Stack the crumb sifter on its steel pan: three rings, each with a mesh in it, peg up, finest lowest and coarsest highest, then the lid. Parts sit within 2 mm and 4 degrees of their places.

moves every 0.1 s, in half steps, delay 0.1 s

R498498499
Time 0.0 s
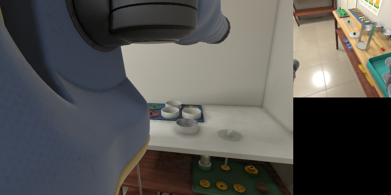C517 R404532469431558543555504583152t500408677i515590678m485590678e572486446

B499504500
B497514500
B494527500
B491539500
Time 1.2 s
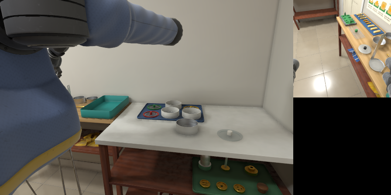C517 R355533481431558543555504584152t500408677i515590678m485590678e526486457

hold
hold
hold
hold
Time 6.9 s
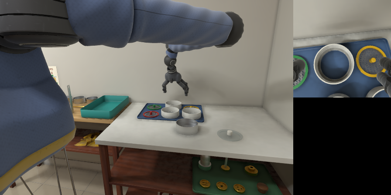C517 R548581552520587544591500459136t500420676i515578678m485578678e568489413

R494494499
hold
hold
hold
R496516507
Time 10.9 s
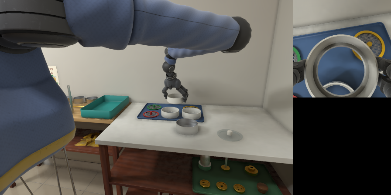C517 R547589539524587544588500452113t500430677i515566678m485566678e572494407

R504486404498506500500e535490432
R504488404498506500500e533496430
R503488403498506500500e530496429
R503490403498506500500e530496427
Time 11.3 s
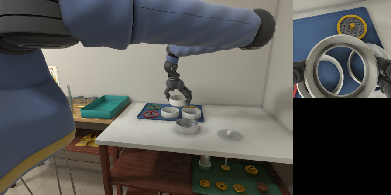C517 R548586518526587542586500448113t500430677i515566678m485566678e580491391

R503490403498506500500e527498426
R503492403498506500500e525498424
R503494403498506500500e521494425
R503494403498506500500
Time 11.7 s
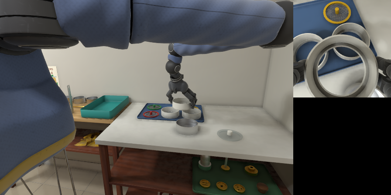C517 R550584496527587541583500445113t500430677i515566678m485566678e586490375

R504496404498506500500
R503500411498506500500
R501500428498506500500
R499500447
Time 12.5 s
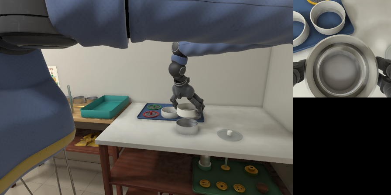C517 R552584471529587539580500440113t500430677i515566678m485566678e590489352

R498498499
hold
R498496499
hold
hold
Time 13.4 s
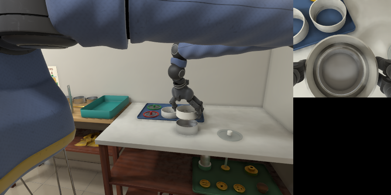C517 R551588471529588538580500440113t500430677i515566678m485566678e590491353

R498536499e498514499
R496524499
R496518499
R498514499
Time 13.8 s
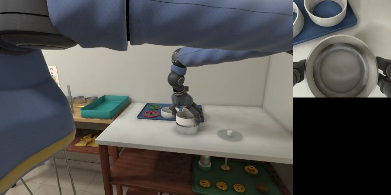C517 R551597471529588538580500439113t500430677i515566678m485566678e590494355

R498506499
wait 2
Rt500508501i500494500m500495500
Rt500503500i500498500m500498500
Rt500499500i500501500m500501500
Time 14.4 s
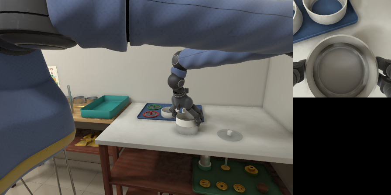C517 R551598471529588538580500440114t500430677i515566678m485567678e590495354

Rt500498500i500502500m500502500
Rt500497500i500503500m500503500
Rt500496500i500504500m500504500
Ri500505500m500505500
Rt500499500
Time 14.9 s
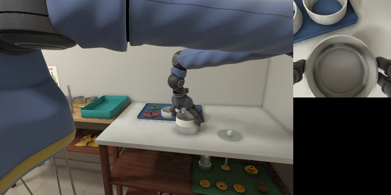C517 R551598471529588538580500439123t500425677i515571678m485571678e590495354

Rm500502500
hold
R498494499
R498484499
R496470501
R496460501
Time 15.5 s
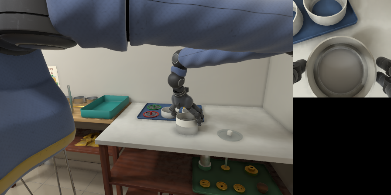C517 R551596471529588538580500439125t500425676i515572678m485573678e590494354

R498456499
R498460499
R498470499
R498482500
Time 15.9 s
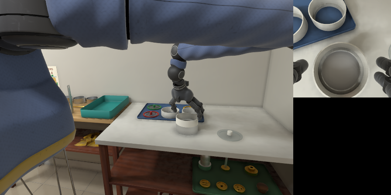C517 R551588471529588538580500440125t500425676i515572678m485573678e590491354

hold
hold
hold
R488498519498494499500t500505500i500496500m500495500
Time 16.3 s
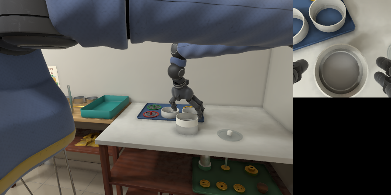C517 R551587471529588538580500440125t500425676i515572678m485573678e590490354

R478496544496490499500t500513500i500488500m500488500e493496547
R467496568495488497500i500488500m500488500
R462496583495486497500t500508500i500488500m500488500
R460496588493486498500t500504500i500488500m500487500
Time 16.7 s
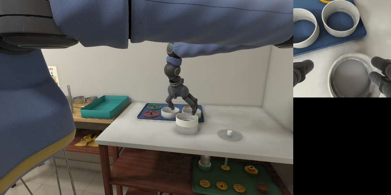C517 R546587482527589537584497446102t500437676i515562678m485562678e588490365

R460498588493486498500t500504500i500488500m500488500
R460500588496486499500t500506500i500488500m500488500e468482590
R459502586496486499500t500508500i500488500m500488500e470466588
R460502588495486497500t500509500i500488500m500488500e466482589
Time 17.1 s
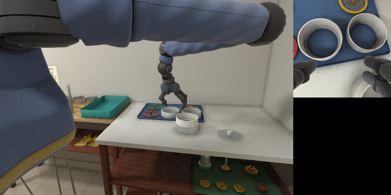C517 R537588502524590535589493456082t500442677i515547678m485547678e582488386

R460506588493486498500t500509500i500488500m500488500e463504585
R461504587494486499500t500512500i500488500m500488500e458506580
R461506587496486499500t500512500i500488500m500488500
R461510586495486497500t500512500i500488500m500488500
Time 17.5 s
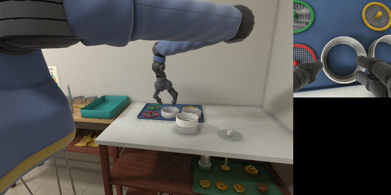C517 R529590522522592533594490466055t500455677i515533678m485533678e573485406

R459510586495486497500t500512500i500495500m500495500
R460512588495486497500t500512500i500495500m500495500
R461514587496486499500t500512500i500496500m500496500
R463514585496486499500t500501499
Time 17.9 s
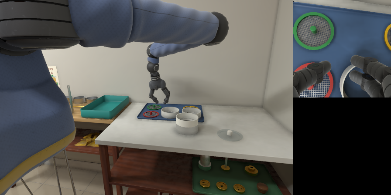C517 R520594542520593530596487477031t500470677i515524678m485524678e560487424

R462516583495484497500t500503499i500494499m500494499
R462516579495484497500t500501500i500499500m500499500
R465516570495486497500t500505499i500498499m500499499
R476512553498490499500t500501500i500502500m500502500
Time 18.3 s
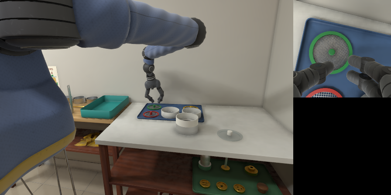C517 R512598560517595528598485489023t500474676i515520678m485520678e545489440

R484506535500492498500i500501500m500501500
R492500516t500502500i500498500m500498500
Rt500504499i500496499m500496499
R500496498500500500500
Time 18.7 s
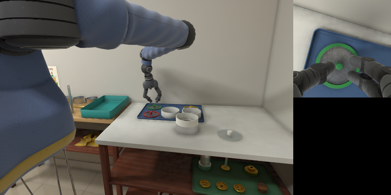C517 R509599567517595527599484494021t500476676i515519678m485520677e537490447

R498498499t500499501i500502501m500502501
Rt500499501i500504501m500504501
Rt500499501
hold
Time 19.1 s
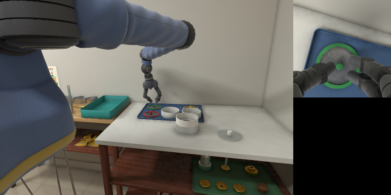C517 R509600567517595527599484494021t500477676i515520678m485520678e536490447

R500496498
R501496498
R500496498
hold
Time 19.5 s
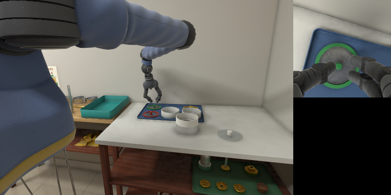C517 R509599567517595527599484494022t500477676i515521678m485521678e537490447

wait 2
R499508502
R501520506
R501530504
R500532500
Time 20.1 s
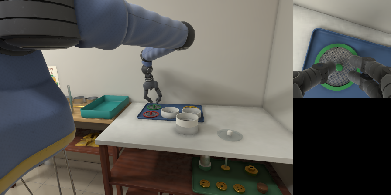C517 R509602568517595527599484494022t500477676i515521678m485521678e536491448

R498528499
R498520499
R498508499
Rt500499501
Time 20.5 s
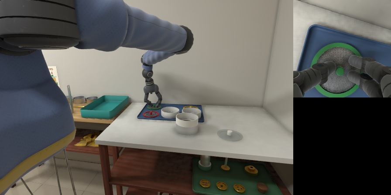C517 R510608568516595527599484494021t500478676i515521678m485521678e535495448

hold
hold
R500504498t500497501
Rt500497502
R500504498t500496502
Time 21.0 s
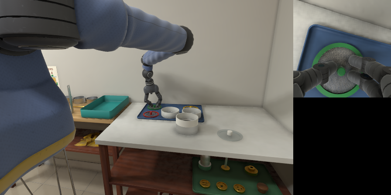C517 R510608568516595527599485494020t500479676i515521678m485521678e535495448

hold
Rt500495502
hold
Rt500501501i500496500m500496500
Rt500503501i500495500
Rt500504501i500495500m500496500
Rt500504500i500495500m500496500
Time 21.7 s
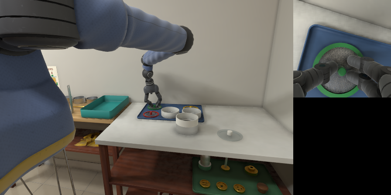C517 R509608568516595527599485494014t500482676i515518678m485518678e535495448

Rt500501500i500499500m500499500
Rt500502499i500498499m500497499
R500502498t500503498i500497498m500496498
R500488498500502498500t500503499
R501472496500504498500t500503499m500496499
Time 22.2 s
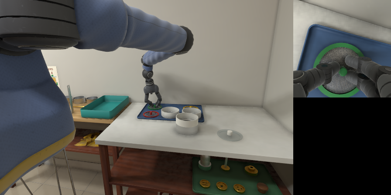C517 R510609568516595527599485494008t500485675i515514677m485517678e535495448

R507452478500506498500i500499500
R514442455500508500500t500501500i500501501m500498500
R523446435500510500500t500500501
R528452421500510500500t500501500
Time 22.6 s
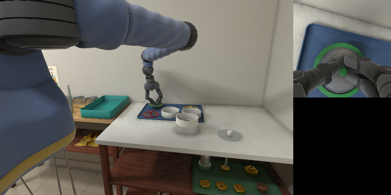C517 R512601563518595526598484490007t500485675i515513677m485517678e540490444

R531460414500510500500m500497499
R535464413498510500500t500503499i500499500e555462446
R534470411498508500500e550450445
R532472410498508500500t500504498i500498499m500496498e549462441
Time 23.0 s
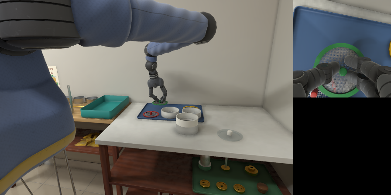C517 R520592545520594526597484482008t500485676i515513677m485517678e554483431

R533476408498510500500e546464442
R536478409498510500500t500504499i500498500m500495499e541456441
R536480409498510500500i500499500m500495499e540464437
R535484407496510501500e543486430
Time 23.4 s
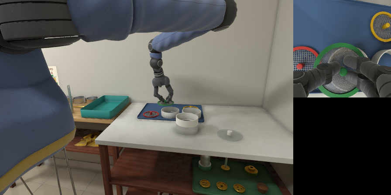C517 R528587525522594525596484476006t500486675i515512676m485517678e565472417

R536484409498510500500i500499500m500494498e541490430
R534488411498510500500e534468434
R534490410498510500500t500503499m500495498e531468433
R533494408498510500500e534490426
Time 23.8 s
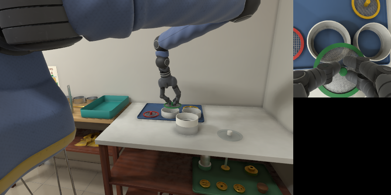C517 R537584505523595523594484469005t500486676i515511677m485517678e574467402

R535498407498510500500i500501500m500495499e535504422
R536502409498510500500e532508420
R533506416498510500500t500502499m500496499e527510426
R527508426498508499500e524512430
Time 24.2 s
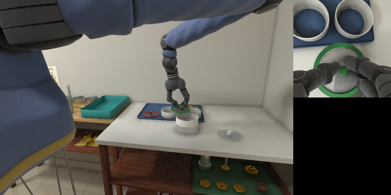C517 R545584485525595521591485462006t500486676i515511677m485517678e582465384

R519506444500506498500t500501500i500501501e516510449
R513506462500506500500
R505502480498504500500
hold
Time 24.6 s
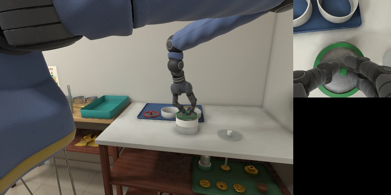C517 R551586472526595520589485457007t500485676i515512677m485516678e586467372

hold
Rm500497499
hold
hold
R497498505i500501500m500498499
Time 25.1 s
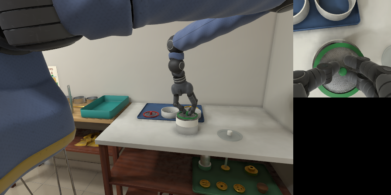C517 R551587471526595519589484457007t500485677i515512678m485516678e586467372

R498502511t500501499
R498504509
R497506503m500497499
R498508499t500503499i500499500m500496499
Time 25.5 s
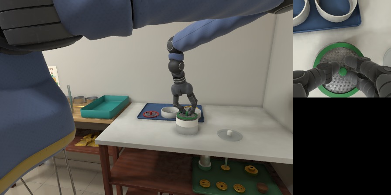C517 R551588473526595518589484457008t500484676i515513678m485516678e586467374

R498514499
R498522499
R498528499
R498526499
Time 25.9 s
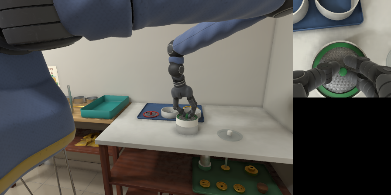C517 R551592473526595518589484457007t500485676i515512678m485516678e586470374

R498520499
R496510499
hold
R498496500
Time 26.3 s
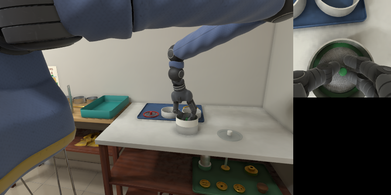C517 R551597473526595518589484457007t500485676i515512678m485516678e586472375

hold
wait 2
R496496499
hold
hold
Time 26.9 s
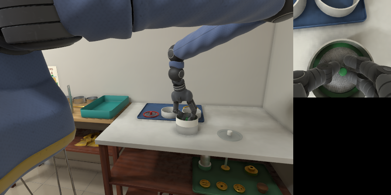C517 R551597473526595518589484457007t500485676i515512678m485516678e586473375

hold
Rt500501500m500498500
Rt500501500m500499500
Rt500498500i500502500m500501500
Rt500497500i500503500m500503500
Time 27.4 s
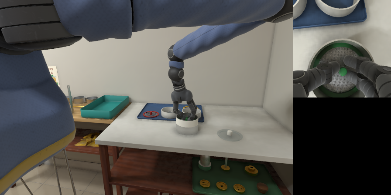C517 R551597473526595519589484457007t500485676i515512678m485517679e586473375

Rt500496500i500504500m500504500
Ri500504500
Ri500504500m500500499
hold
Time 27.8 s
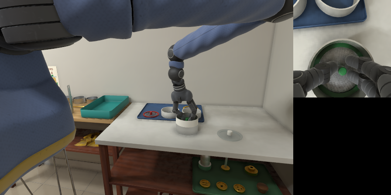C517 R551597473526595518589484457015t500481676i515516678m485520679e586473375

R498490499
R498478499t500499500
R496468499
R498462499e499480496
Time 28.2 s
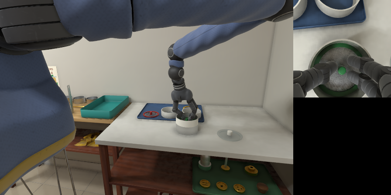C517 R551595473526595519589484457016t500480677i515518678m485519678e586472375

R498464499
R498468499
R498480499
hold
